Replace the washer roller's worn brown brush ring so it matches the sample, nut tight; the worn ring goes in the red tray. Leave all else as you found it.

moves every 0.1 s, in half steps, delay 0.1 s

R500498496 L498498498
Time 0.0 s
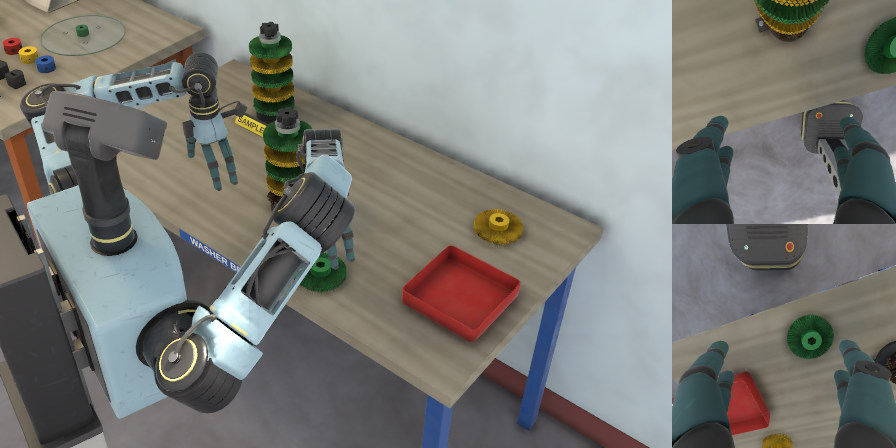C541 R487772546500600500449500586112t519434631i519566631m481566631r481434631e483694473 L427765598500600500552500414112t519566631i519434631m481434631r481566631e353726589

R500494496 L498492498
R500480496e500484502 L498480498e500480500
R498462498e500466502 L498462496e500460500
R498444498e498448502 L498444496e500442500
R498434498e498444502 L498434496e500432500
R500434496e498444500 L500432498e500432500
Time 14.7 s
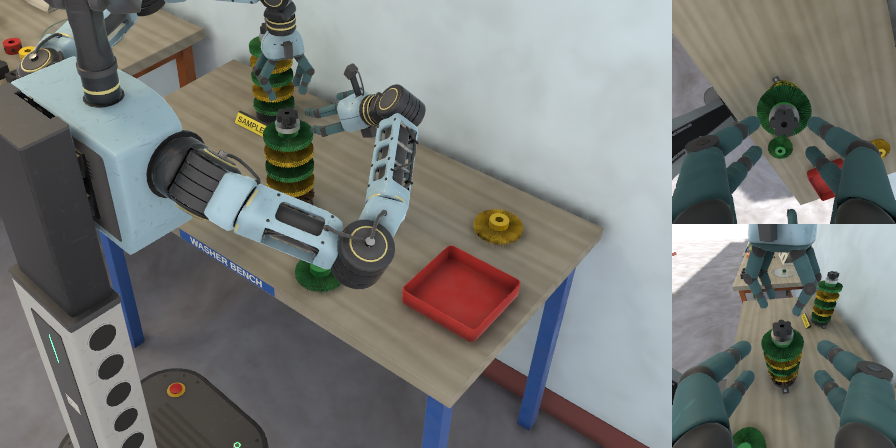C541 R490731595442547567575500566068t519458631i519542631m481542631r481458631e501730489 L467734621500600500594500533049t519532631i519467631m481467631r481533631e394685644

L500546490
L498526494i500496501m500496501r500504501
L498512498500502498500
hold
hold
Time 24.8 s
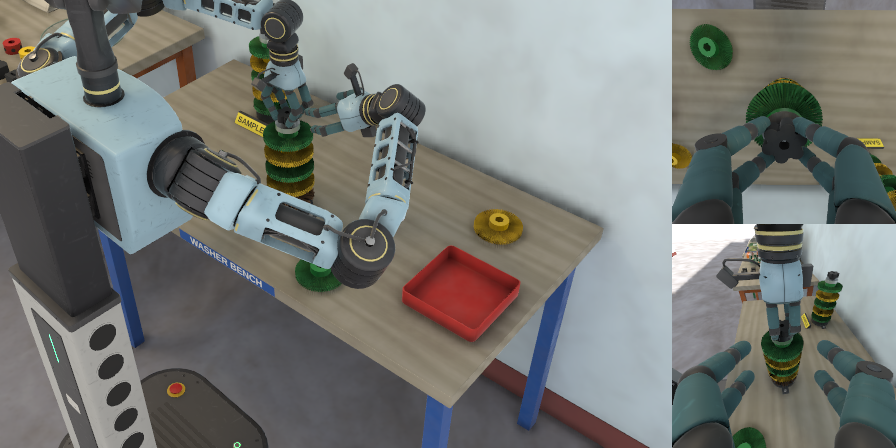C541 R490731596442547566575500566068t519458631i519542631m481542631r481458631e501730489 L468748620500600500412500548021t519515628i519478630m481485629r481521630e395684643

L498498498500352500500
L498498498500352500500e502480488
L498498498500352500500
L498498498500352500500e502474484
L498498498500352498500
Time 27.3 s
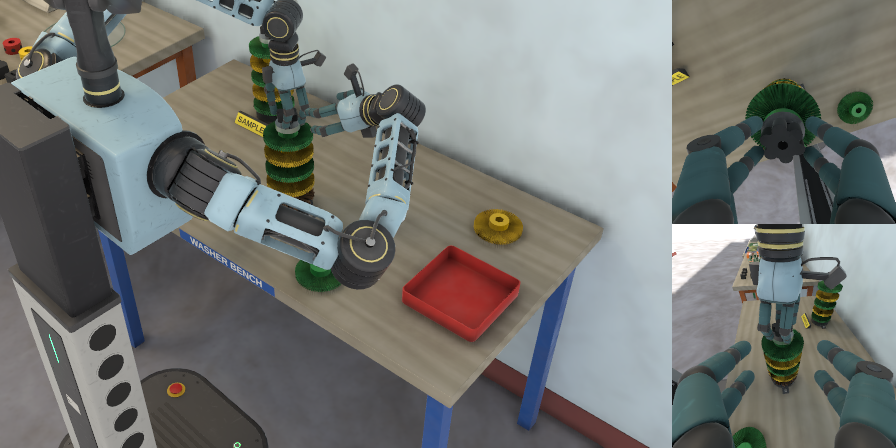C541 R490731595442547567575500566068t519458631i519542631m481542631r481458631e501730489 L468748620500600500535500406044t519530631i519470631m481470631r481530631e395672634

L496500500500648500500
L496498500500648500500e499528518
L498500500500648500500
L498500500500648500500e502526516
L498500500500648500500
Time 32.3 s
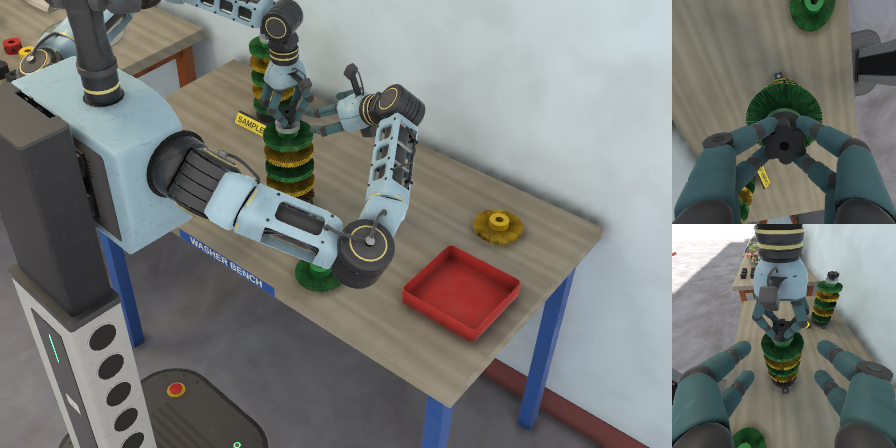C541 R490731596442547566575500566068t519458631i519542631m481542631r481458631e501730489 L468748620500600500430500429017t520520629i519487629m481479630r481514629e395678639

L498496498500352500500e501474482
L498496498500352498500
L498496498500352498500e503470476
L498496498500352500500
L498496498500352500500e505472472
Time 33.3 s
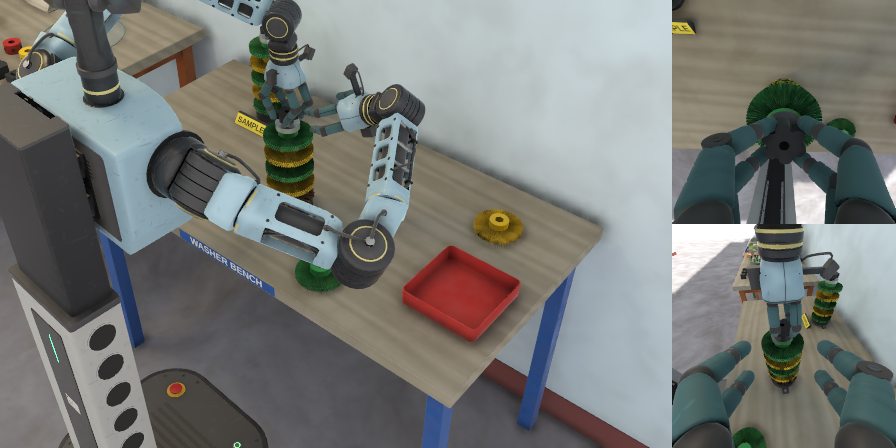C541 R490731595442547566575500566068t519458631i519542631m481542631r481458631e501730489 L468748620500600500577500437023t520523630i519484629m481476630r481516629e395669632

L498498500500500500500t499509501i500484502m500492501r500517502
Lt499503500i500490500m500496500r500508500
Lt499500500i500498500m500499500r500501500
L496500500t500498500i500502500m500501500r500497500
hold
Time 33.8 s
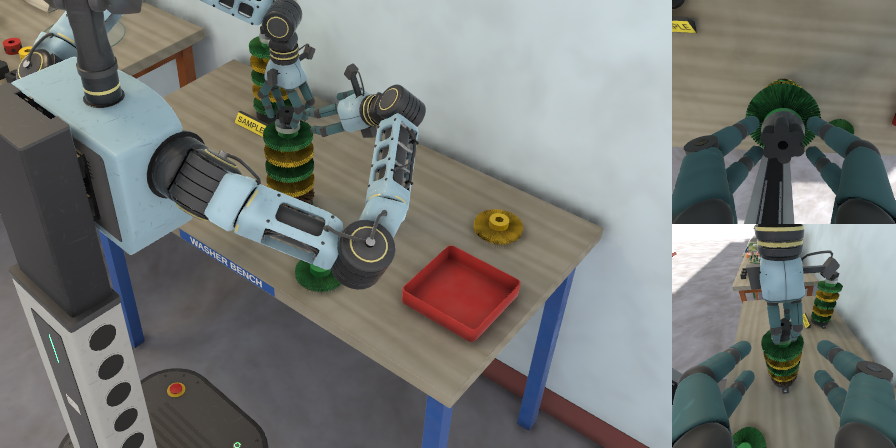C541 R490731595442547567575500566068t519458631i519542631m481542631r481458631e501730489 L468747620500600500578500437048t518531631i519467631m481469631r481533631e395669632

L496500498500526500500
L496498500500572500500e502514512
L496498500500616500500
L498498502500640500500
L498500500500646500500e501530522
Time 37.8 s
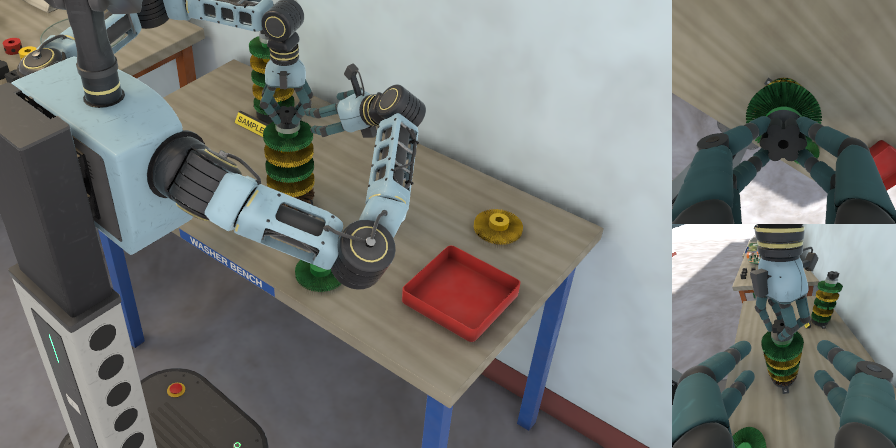C541 R490731595442547567575500566068t519458631i519542631m481542631r481458631e501730489 L468748619499600500600501494024t519519630i519479631m481480630r481518630e395693645

L498496502500452498500i500535481r500468483
L498496502500404498500e500490498
L496496502500366500500
L496496502500354500500
L496496502500352500500e502484494
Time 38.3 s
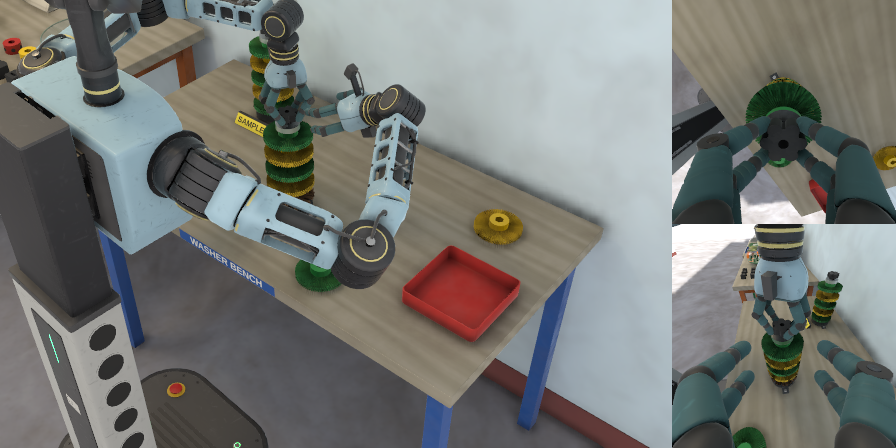C541 R490731595442547567575500566068t519458631i519542631m481542631r481458631e501730489 L468748619500600500590500544024t519519630i519479631m481480630r481518630e395692645

L496496502502350500500
L496496500502352500500
L496496500500352500500e500484494
L494496500500352500500
L494496500500352500500e500478492
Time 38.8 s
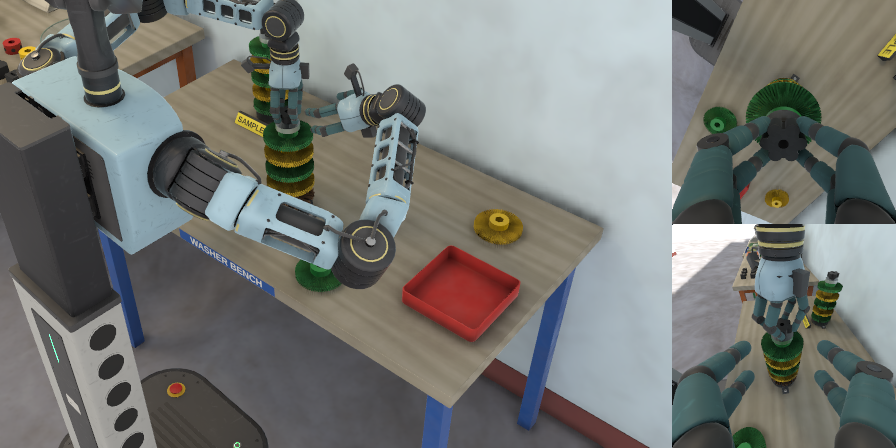C541 R490731595442547566575500566068t519458631i519542631m481542631r481458631e501730489 L468747620500600500503500600024t519519630i519479631m481480630r481518630e395689644

L496496498500352500500
L496496498500352500500e500478490
L496496498500352500500
L496496498500352500500
L496496498500352500500e500478490
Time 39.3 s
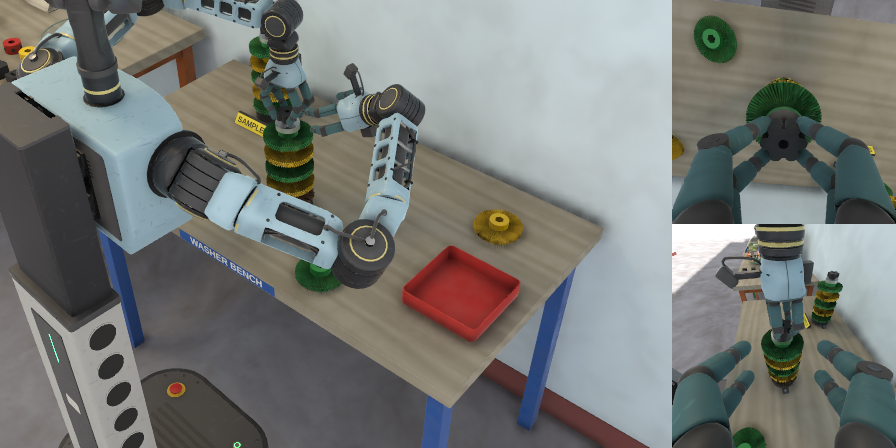C541 R490731596442547566575500566068t519458631i519542631m481542631r481458631e501730489 L468747620500600500408500539024t519520630i519479631m481481630r481519630e395684643

L498496496500352500500i500536480r500467482
L498496496500352500500e502474486
L498496496500352500500
L500496498500352500500e502476484
L500496498500352500500
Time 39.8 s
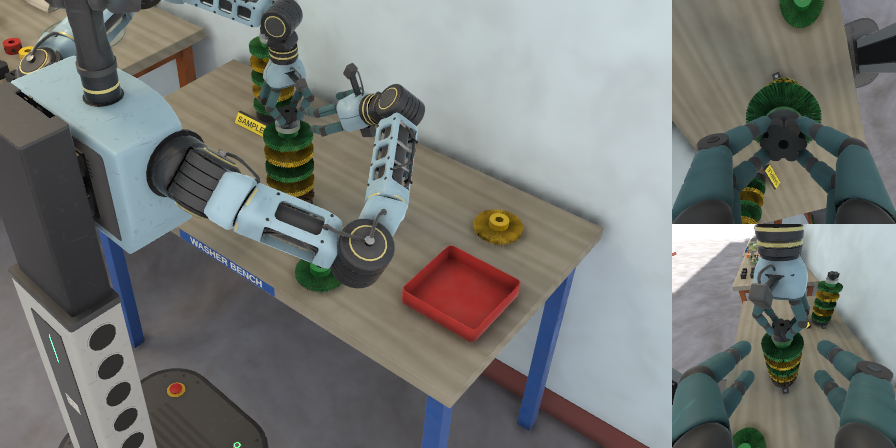C541 R490731596442547566575500566068t519458631i519542631m481542631r481458631e501730489 L467747620500600500416500446024t519520630i519480631m481481630r481519630e395680641

L500496498500352500500e503472480
L500496498500352498500
L500496500500352498500
L500496500500350498500e503472478
L500496500500350500500
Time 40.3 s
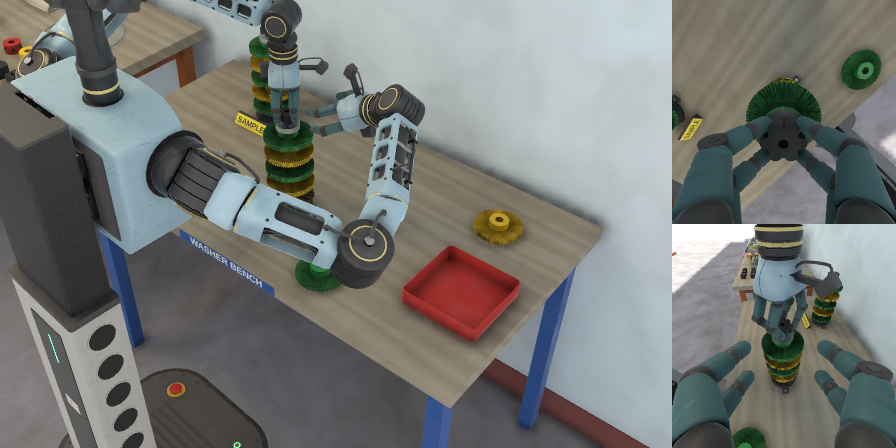C541 R490731595442547566575500566068t519458631i519542631m481542631r481458631e501730489 L467747619500600500508500400024t519520630i519480631m481481630r481519630e395675637

L500496500500358500500t499483493i500528486m500527487r500474488
L500496502500396500500t500494498i500510497m500510497r500491497e503480478
L500496502500442498500t500501500i500499500m500499500r500501500
L500496502500476498500t500503500i500497500m500497500r500503500
Lt500505500i500495500m500496500r500505500
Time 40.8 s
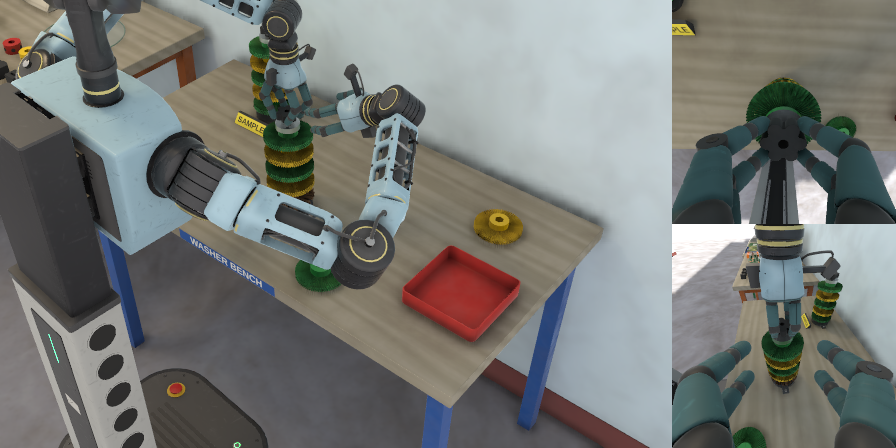C541 R490731595442547567575500566068t519458631i519542631m481542631r481458631e501730489 L468747619500600500576500436028t519521630i519478631m481478631r481520630e395670633

L498498502t500509500i500492500m500492500r500510500
Lt500507501m500492500
Li500496500m500494500r500506501
Lm500498500
hold
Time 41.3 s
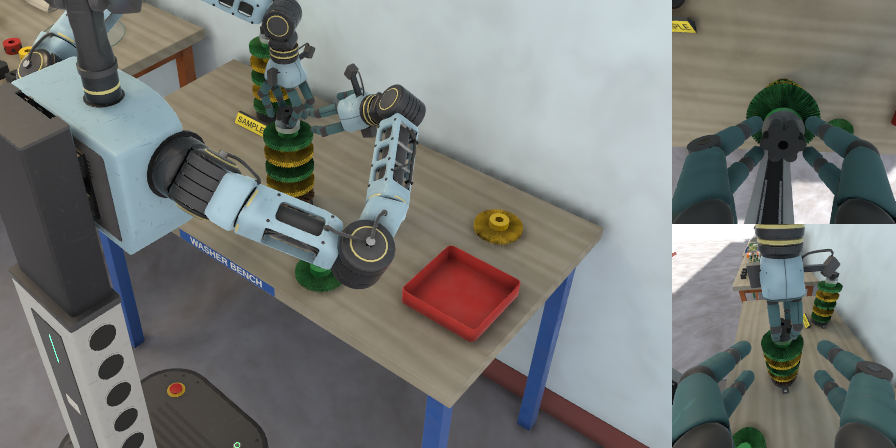C541 R490731595442547567575500566068t519458631i519542631m481542631r481458631e501730489 L468747620500600500578500437044t519530631i519470631m481470631r481530631e395669632

hold
L496500500
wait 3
L496500500500548500500
L496500500500598500500
L496500500500636500500e501530524
L498498500500646500500
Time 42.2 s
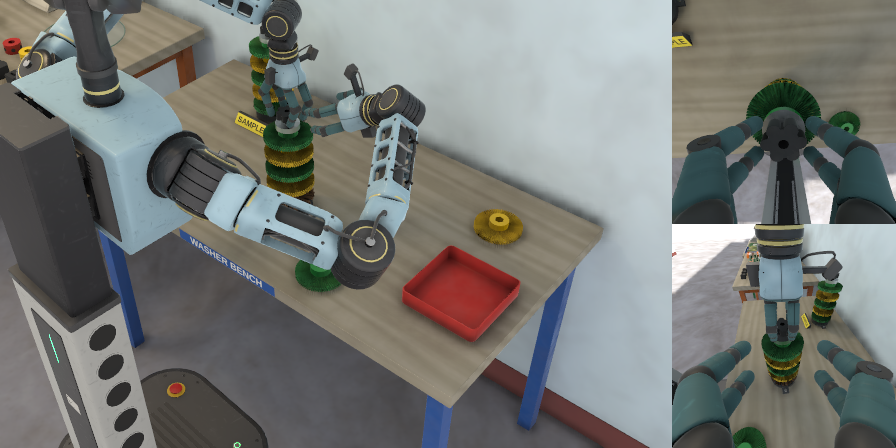C541 R490731595442547567575500566068t519458631i519542631m481542631r481458631e501730489 L468747619500600500562500421044t519530631i519470631m481470631r481530631e395671634

L498498500500646500500
L498498500500648500500e501530520
L498500500500648500500
L496500500500648498500e500524516
L496500500500648500500
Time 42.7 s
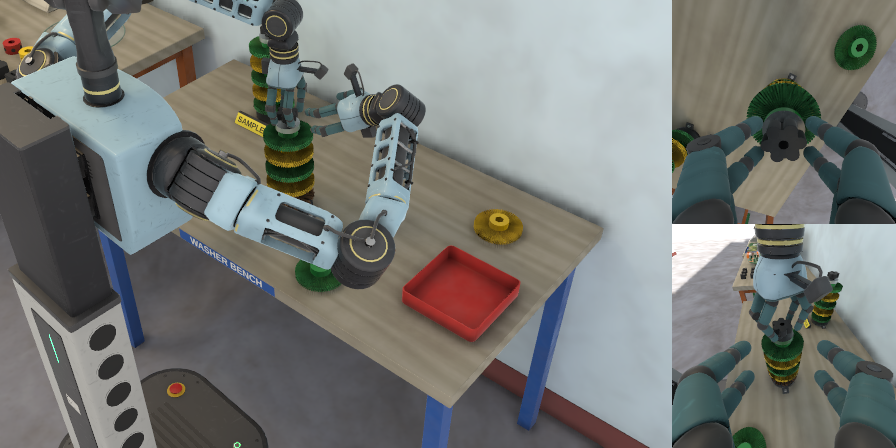C541 R490731595442547567575500566068t519458631i519542631m481542631r481458631e501730489 L468747619500600500450500413044t519530631i519470631m481470631r481530631e395678639

L496500500500648500500e502524512
L498498500500648500500
L498500500500646500500
L498498500500648500500e502524510
L496500500500648500500
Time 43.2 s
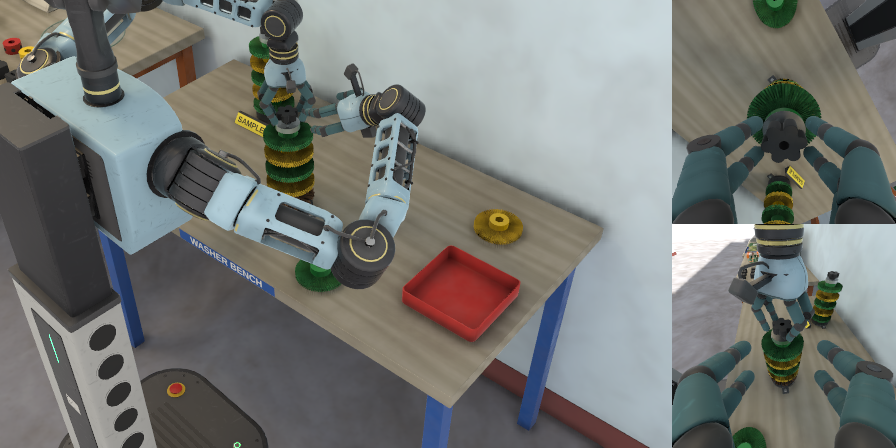C541 R490731595442547567575500566068t519458631i519542631m481542631r481458631e501730489 L468747619500600500400500492044t519530631i519470631m481470631r481530631e395682642

L496500500500648500500e502518506
L496500500500648500500
L498498500500648500500
L498498500500648500500e504518504
L498498500500648500500
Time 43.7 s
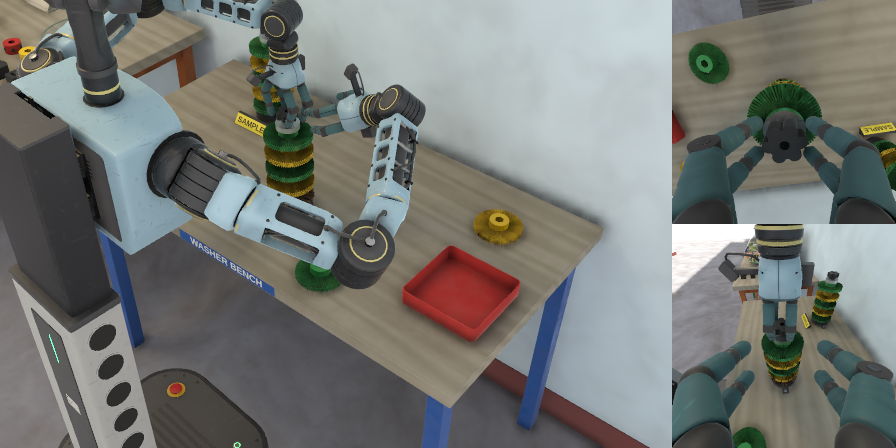C541 R490731595442547567575500566068t519458631i519542631m481542631r481458631e501730489 L468747619500600500447500585044t519530631i519470631m481470631r481530631e395687644

L496500500500648500500
L496500500500648500500e504516502
L496500500500648500500
L498498500502648498500
L496498498500640498500t500494500i500506500m500506500r500494500e502510502
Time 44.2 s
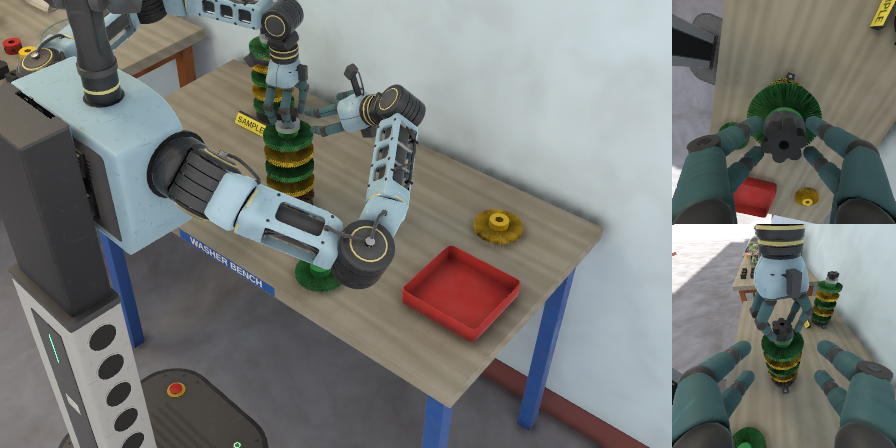C541 R490731595442547567575500566068t519458631i519542631m481542631r481458631e501730489 L468747620500600500550501587044t519530631i519470631m481470631r481530631e395690645

L496500498500602500500t500497500i500504500m500504500r500495499
L496500500500558500500t500487497i500520495m500519495r500480494
Lt500495500i500505500m500505500r500495500
Li500503501m500503501r500497501
L498498500500502500500t500494499i500510498m500509498r500490498
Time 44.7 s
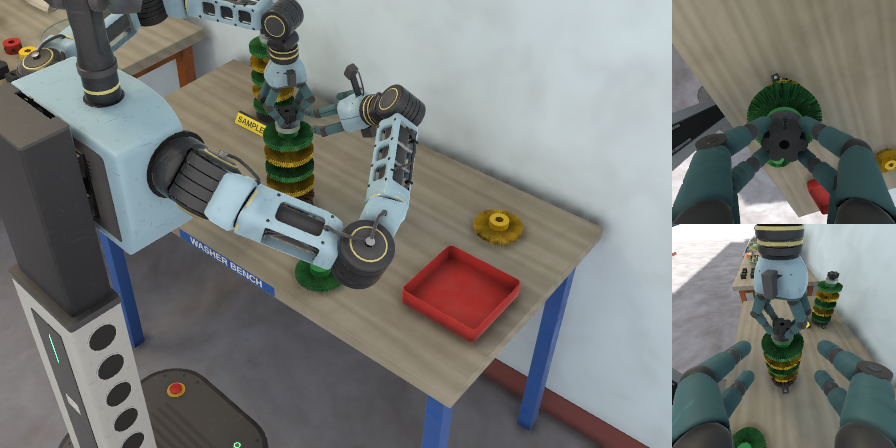C541 R490731595442547567575500566068t519458631i519542631m481542631r481458631e501730489 L468747619500600500593500536027t519522630i519479630m481479630r481521630e395692645

Lt499482493i500528487m500528488r500472487
Lt499472486i500541474m500541475r500459474
hold
L496498500500474498500t500475487i500539475m500539476r500462476
L496498500500428498500i500540475r500462476
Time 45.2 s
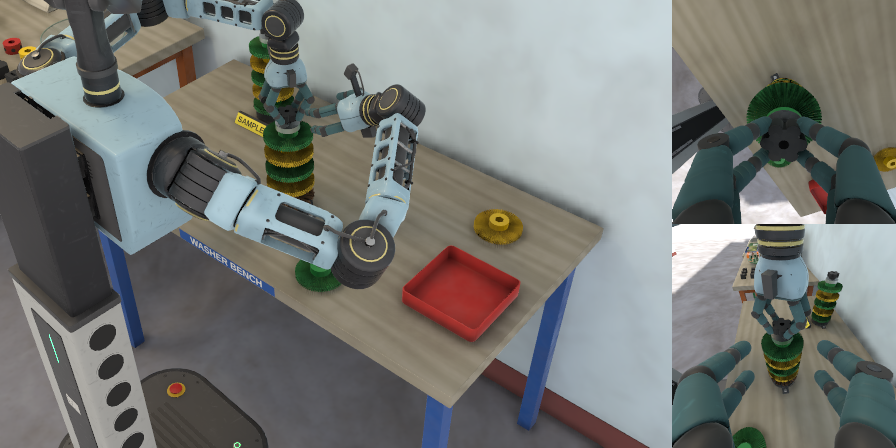C541 R490731595442547567575500566068t519458631i519542631m481542631r481458631e501730489 L468747619499600500594501535023t519520630i519481630m481480630r481519630e395692645

L496498500500384500500m500540475e498490498
L496498500500360500500t499474487i500540474r500461475
L496496500502354500500
L496498500502352500500e500484494
L496498500500352500500
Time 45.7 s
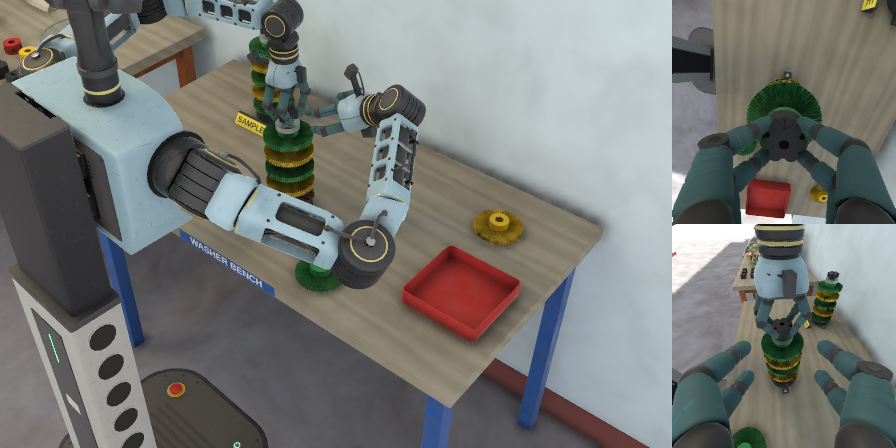C541 R490731595442547567575500566068t519458631i519542631m481542631r481458631e501730489 L468747620500600500544500590023t519520629i519481630m481480630r481519630e395690645

L496496500500352500500e500478492
L496498500500352500500
L496498498500352500500
L496498498500350500500e502482492
L496498498500350500500
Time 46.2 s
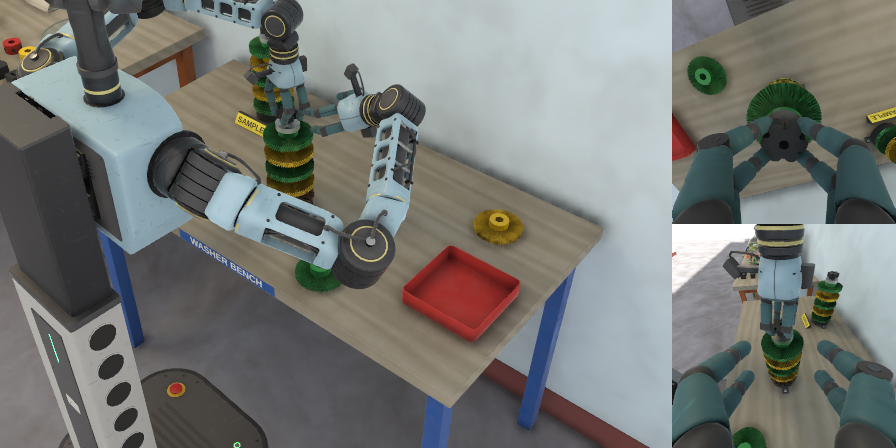C541 R490731595442547566575500566068t519458631i519542631m481542631r481458631e501730489 L468747620500600500433500574023t519520629i519481630m481480630r481519630e395686643

L496496498500352500500e502476488
L496498498500352500500
L496498498500352500500e502478486
L496498498498352500500
L498496498498352500500e502476484
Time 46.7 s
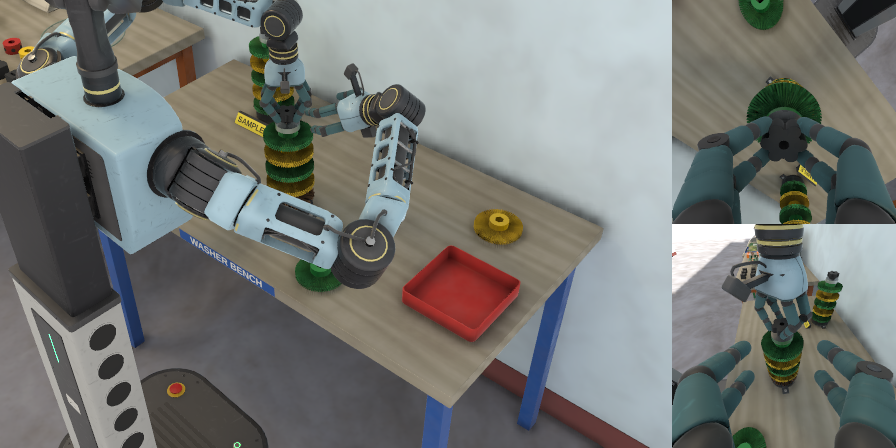C541 R490731595442547566575500566068t519458631i519542631m481542631r481458631e501730489 L468747620500600500401500486023t519520629i519481630m481480630r481519630e394682642

L498496498498352500500
L498498498500350500500e505474482
L498498498500350500500
L498498498500352500500e503472480
L498498498500352500500
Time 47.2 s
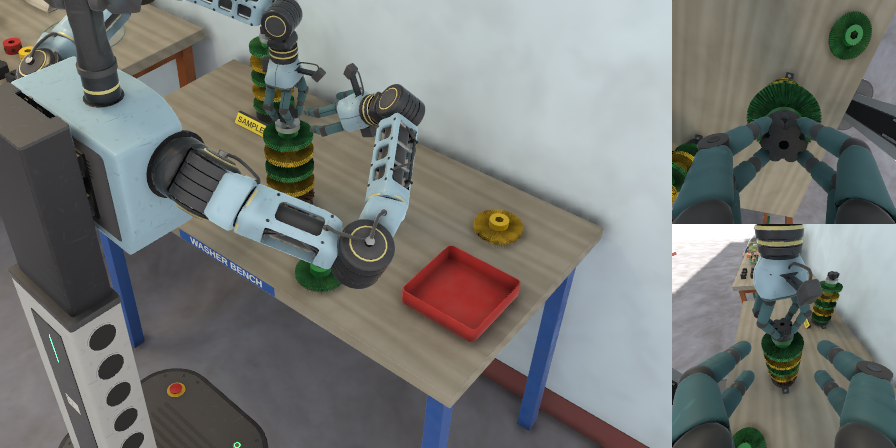C541 R490731595442547566575500566068t519458631i519542631m481542631r481458631e501730489 L467747620500600500477500403023t519520629i519481630m481480630r481519630e395675638

L498498498500352500500t500474488m500540474e503472476
L498498498500352498500
L498498500500376498500t500486495i500523490m500523490r500478490
L498498500500418498500t499500500i500501500m500500501r500501500
L498498500500460500500t500502500i500498500m500498500r500502500e502492490
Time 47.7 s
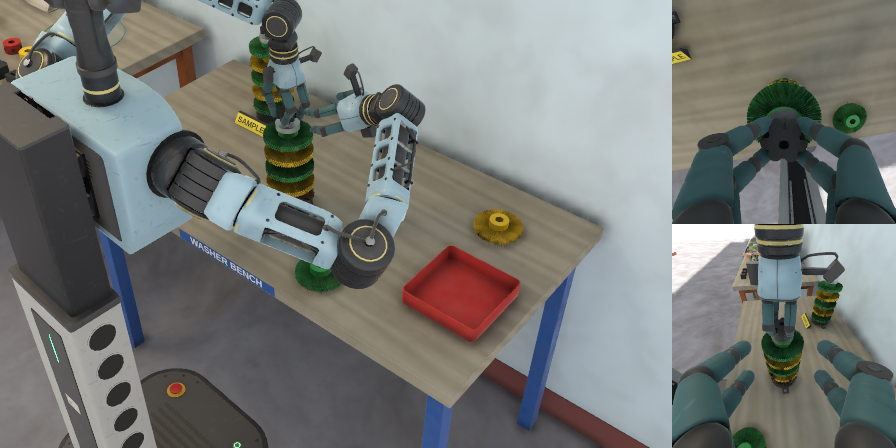C541 R490731595442547566575500566068t519458631i519542631m481542631r481458631e501730489 L467747619500600500566500425023t519520629i519481630m481480630r481519630e395671634

Lt500504500i500496500m500496500r500504500
Lt500507500i500492500m500493500r500508500
Lt500508501i500491500m500492500r500509501
Lt500505501i500493500r500507501
Li500497501m500497501
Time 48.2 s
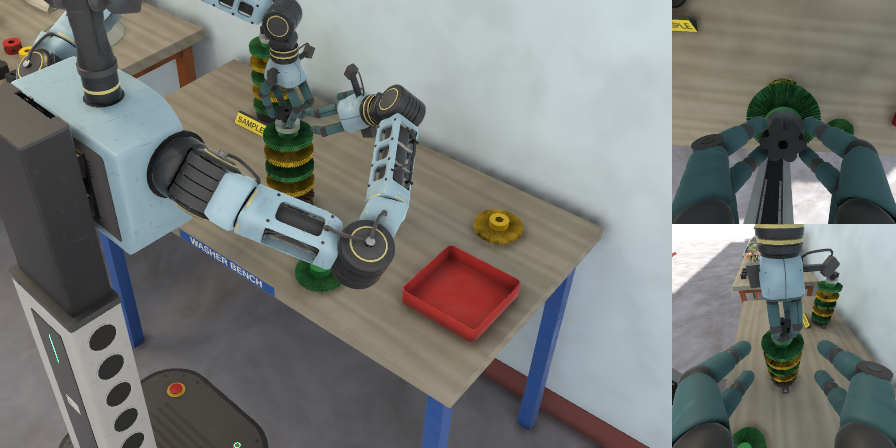C541 R490731595442547567575500566068t519458631i519542631m481542631r481458631e501730489 L468747619500600500578500438039t519528630i519473631m481473631r481526630e395669633

L496498500500508500500m500499500
L496498500500548500500
L498498500500594500500e499522518
L498500500500630500500
L498500500500644500500e499528522
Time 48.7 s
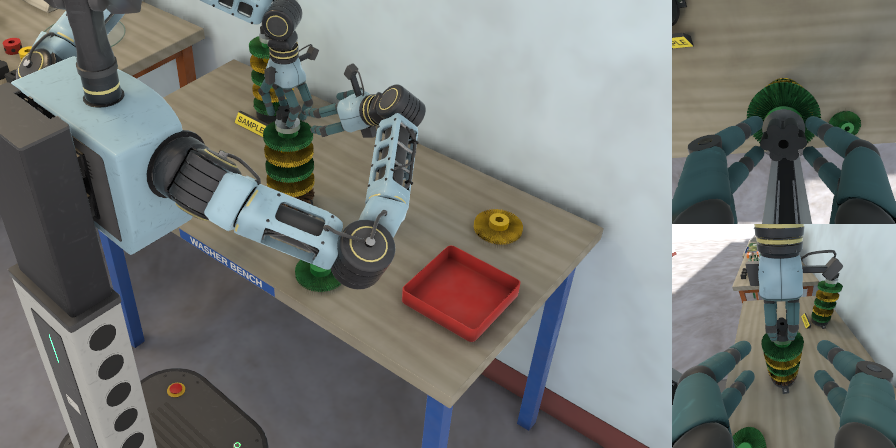C541 R490731595442547567575500566068t519458631i519542631m481542631r481458631e501730489 L468747619500600500562500422044t519530631i519470631m481470631r481530631e395671634

L496500500500648500500
L496498500500648500500e499528520
L496500500500648500500
L498498502498648500500e502528516
L498500500498648500500
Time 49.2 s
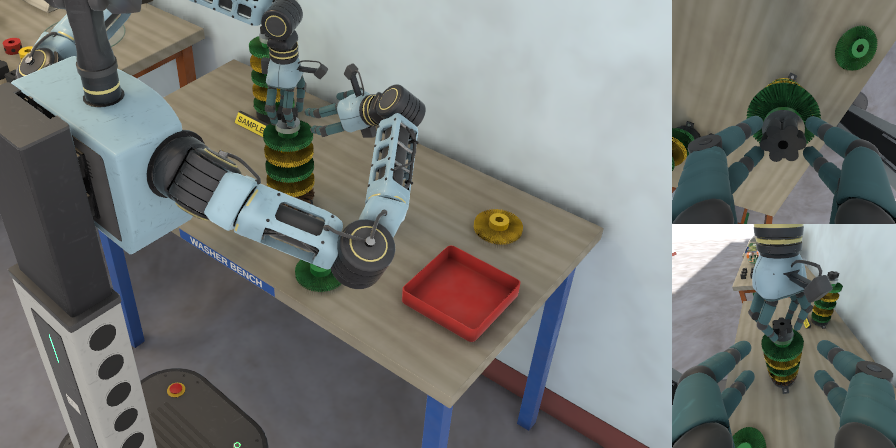C541 R490731595442547567575500566068t519458631i519542631m481542631r481458631e501730489 L468747619500600501461500408044t519530631i519470631m481470631r481530631e395677639

L498498500500648500500e502524512
L496500500500648500500
L496500500500648500500e502522508
L496500500500648500500
L498498500500646500500
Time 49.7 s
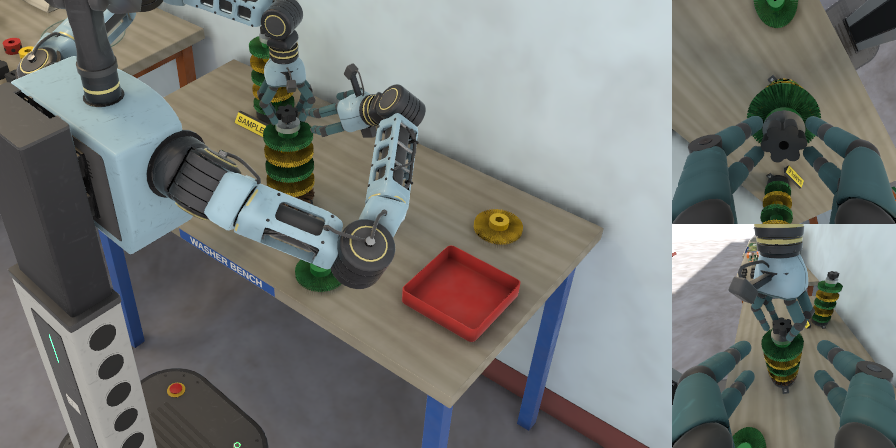C541 R490731595442547567575500566068t519458631i519542631m481542631r481458631e501730489 L468747619500600500400500492044t519530631i519470631m481470631r481530631e395682642

L498498500500648500500e502522508
L498500500500648500500
L496500500500648500500e502518506
L496500500500648500500
L496498500500648500500e502516504
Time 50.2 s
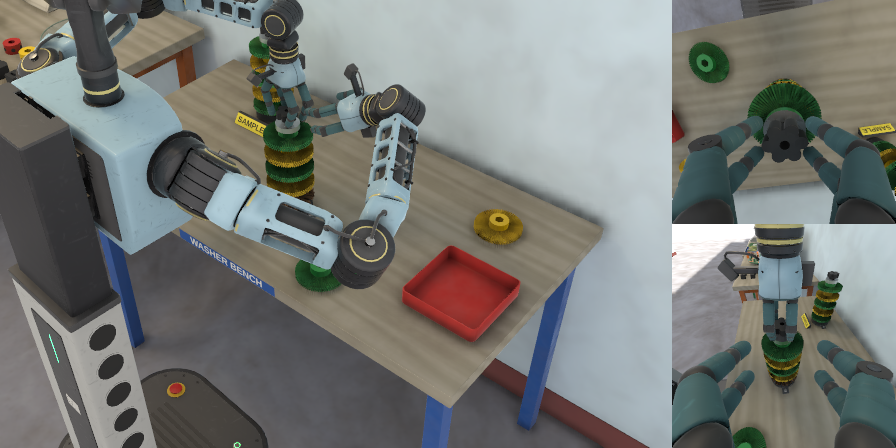C541 R490731595442547567575500566068t519458631i519542631m481542631r481458631e501730489 L468747619500600500446500584044t519530631i519470631m481470631r481530631e395687644

L498498500500648500500
L498500500500648500500e504516502
L498500500500648500500
L496500500500648498500e504512502
L496500500500640498500t500494500i500507499m500505500r500494500
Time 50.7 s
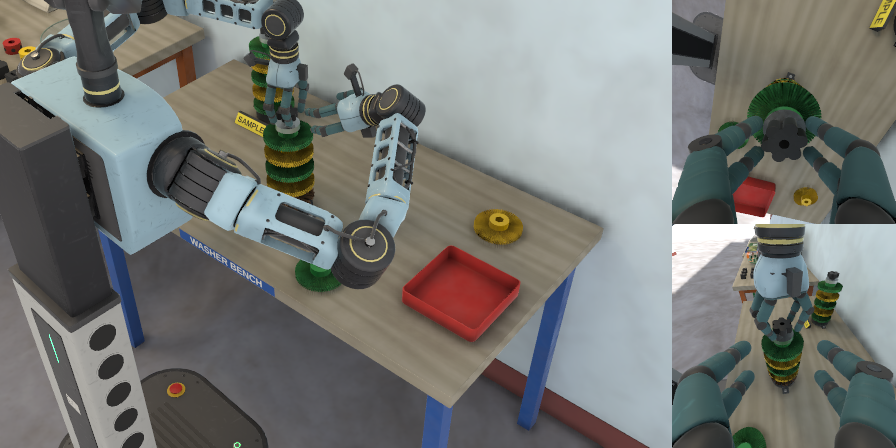C541 R490731595442547567575500566068t519458631i519542631m481542631r481458631e501730489 L468747620500600500549500587044t519530631i519470631m481470631r481530631e395691645

L496498500500602498500t500497500i500505499m500504500r500496500
L496498500502558500500t500488497i500520494m500520495r500480495
L496498500500524500500t500496500i500505500m500504500r500495500
Lt500496501i500503501m500503501r500496501
Lt500495499i500509498m500510498r500490498
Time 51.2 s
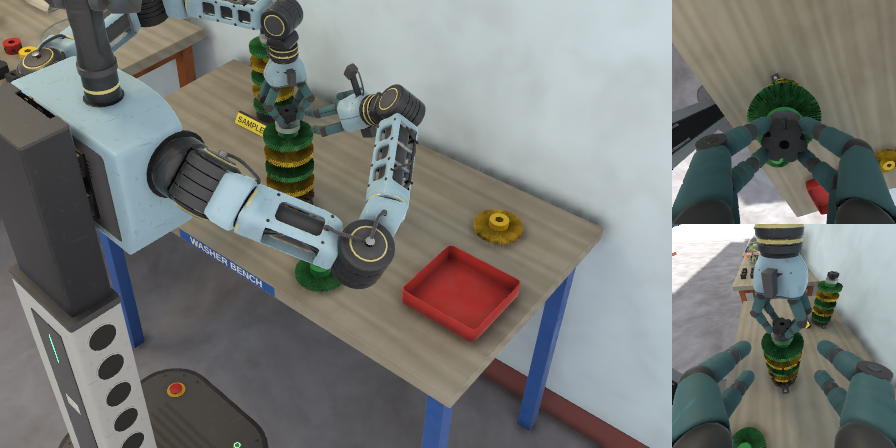C541 R490731595442547567575500566068t519458631i519542631m481542631r481458631e501730489 L468747619500600500593500537027t519523630i519480629m481478630r481521630e395692645

Lt500482493i500527488m500528488r500472487
Lt500473486i500540475m500541475r500459474
Lt500473487i500540475m500540475r500460474
L498498500500474500500t499474487i500540474m500540474
L496498500500428500500e502490496
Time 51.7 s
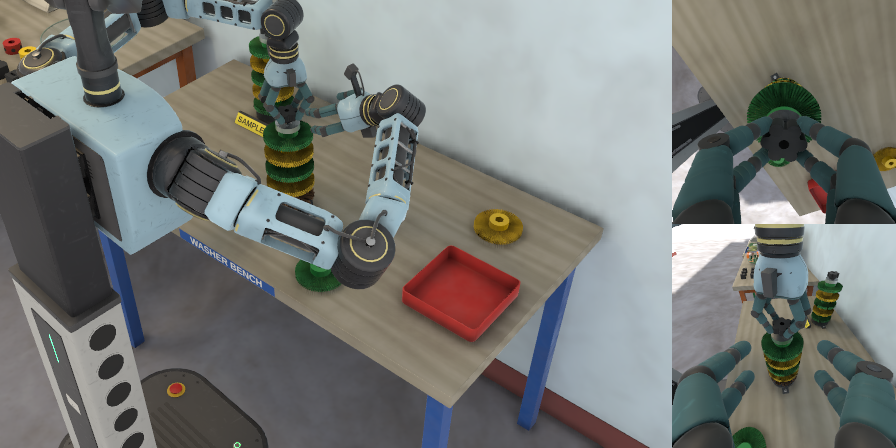C541 R490731595442547567575500566068t519458631i519542631m481542631r481458631e501730489 L468747619500600500592500538023t520520629i519481630m481480630r481518630e395692645

L496498500502384500500
L496498500502360500500
L496498500500354500500e502484494
L496498500500352498500
L496498500500352500500
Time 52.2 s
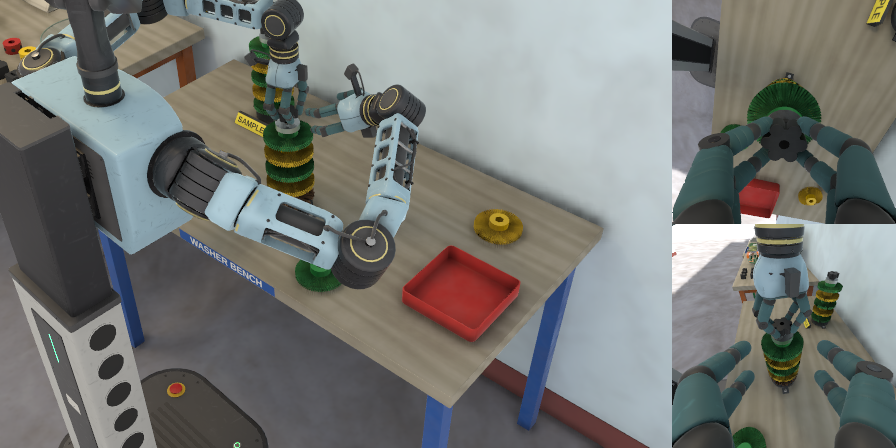C541 R490731595442547567575500566068t519458631i519542631m481542631r481458631e501730489 L468747619500600500534500594023t519521629i519482630m481480630r481518630e395690645

L496498500500352500500e504484492
L496498500500352500500
L496498500500352500500e500478492
L496498498500352500500
L496498498500352500500
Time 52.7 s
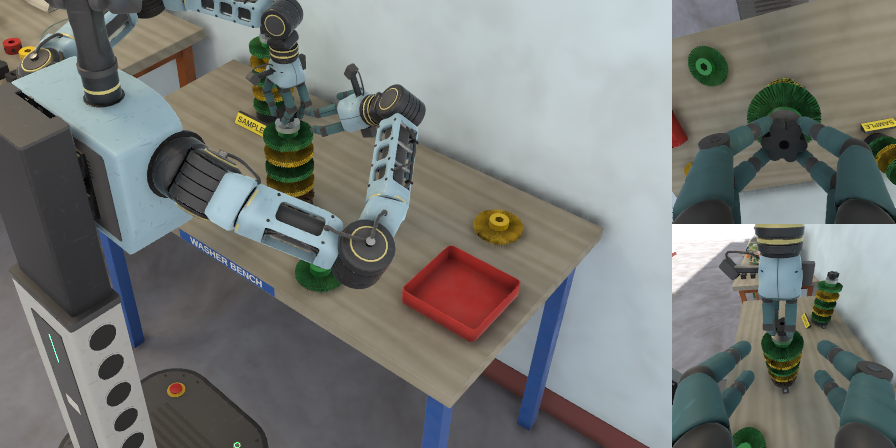C541 R490731595442547566575500566068t519458631i519542631m481542631r481458631e501730489 L468747620500600500425500566023t519521629i519482630m481480630r481518630e395685643

L496498498500352500500e500480490
L496498498500352500500
L496498498500352500500e502476486
L496498498500352500500
L496498498500352500500e502476486
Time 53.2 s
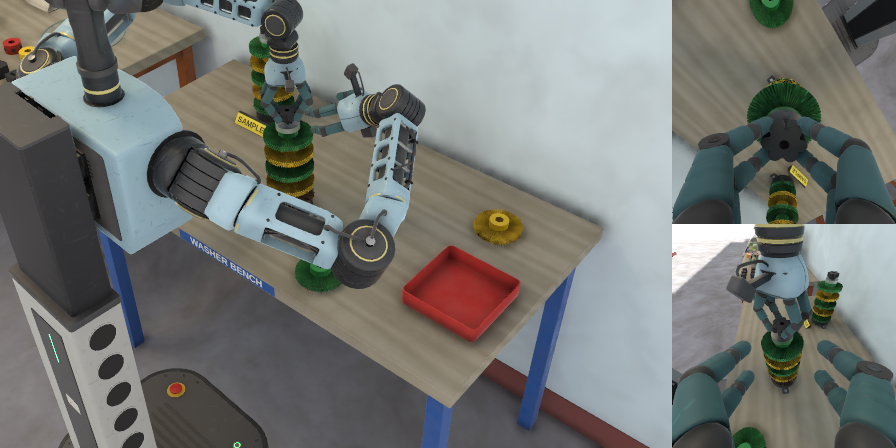C541 R490731595442547566575500566068t519458631i519542631m481542631r481458631e501730489 L468747620500600500403500475023t519521629i519482630m481480630r481518630e395682642

L496498498500352500500
L498498498500352500500e503474482
L498498498500352500500
L498498498500352498500
L498496498500352498500e501474480
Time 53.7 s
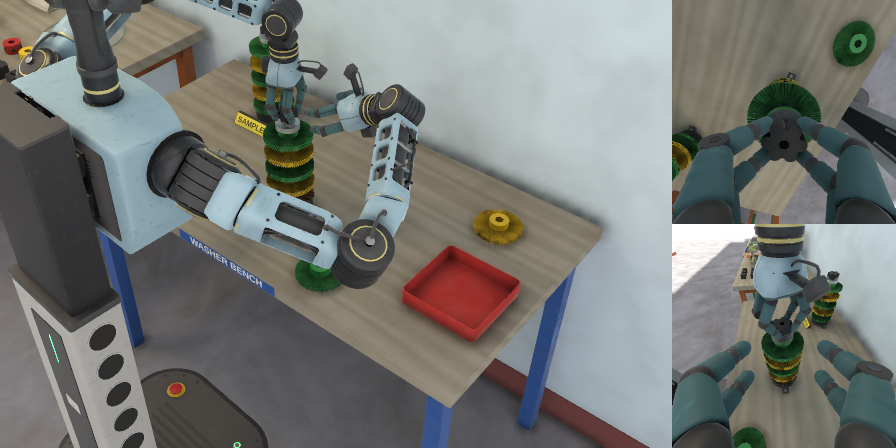C541 R490731595442547566575500566068t519458631i519542631m481542631r481458631e501730489 L468747620500600500477500403023t519521629i519482630m481480630r481518630e395677639

L498494498500352498500
L498492498500352500500e503468472
L498492500500378500500e503474476
L498494500500424500500
hold
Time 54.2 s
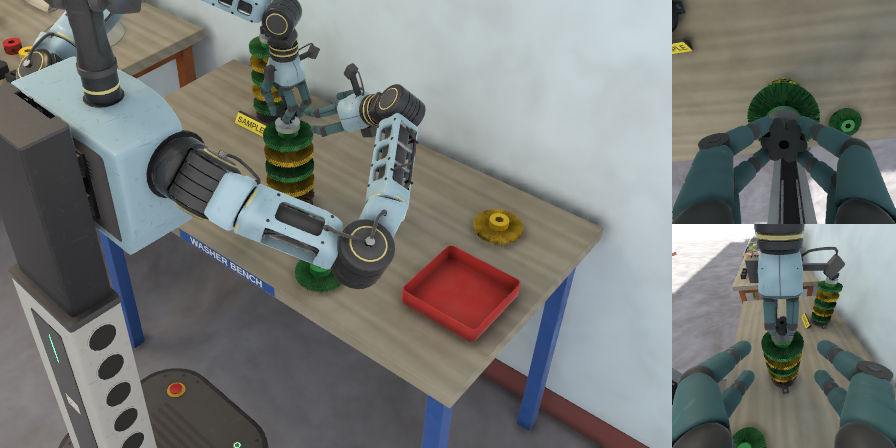C541 R490731595442547567575500566068t519458631i519542631m481542631r481458631e501730489 L468746619500600500570500429023t519521629i519482630m481480630r481518630e395671634

hold
hold
hold
R492504508500498500500 L496490500500504500500
R484510515500496500500 L496478504500510500500
R471522533500490500500 L493466520500520500500
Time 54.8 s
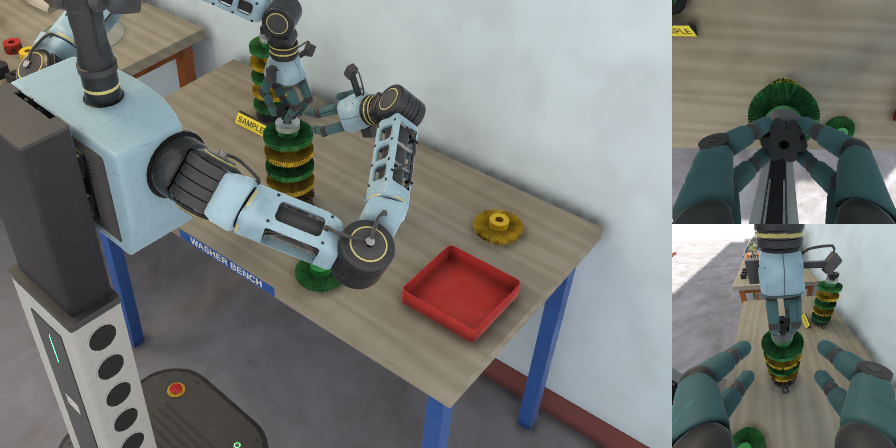C541 R490732595442547566575500566068t519458631i519542631m481542631r481458631e501730489 L468745619500600500575500434023t519521629i519482630m481480630r481518630e395670633

R456534549500484500500 L491464540500530500500
R442548568500480498500 L488472570500538500500
R433556580500476498500 L485488594500542500500
R431558582500478498500 L481508607500546500500
R434552574500480500500 L481522605500548500500e481532537
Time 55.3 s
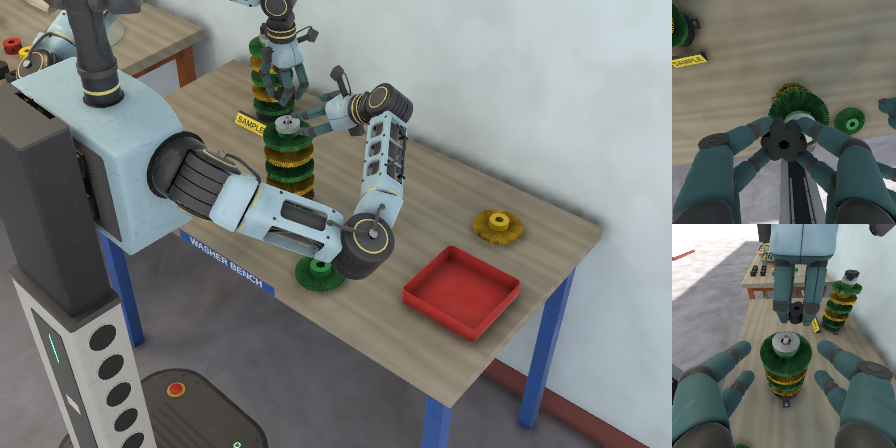C541 R481739606434547559567500574068t519458631i519542631m481542631r481458631e501736502 L466739629500600500560500420023t519521629i519482630m481480630r481518630e391671637

R440542558500486500500 L483542594500548500500e487536532
R449532544 L484560578500548500500
R459522531 L488582562502548498500
R469514523t500506500i500494500m500494500r500505500 L490598550502548498500
R480508513t500503500i500495500m500495500r500504500 L491610542502548500500
